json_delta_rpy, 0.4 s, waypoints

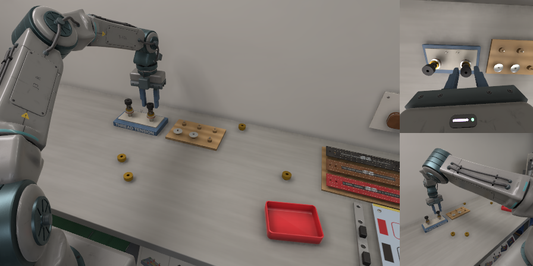R 712 124 919, 0 -1 -100, 12 -99 1, 35. Base. Camera -73 -326 1435, 77 26 -58, 33 -94 3

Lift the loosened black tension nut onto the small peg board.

{"arm": {"position": {"x": -0.3, "y": 0.5, "z": -0.4}, "grip": 0.20}}
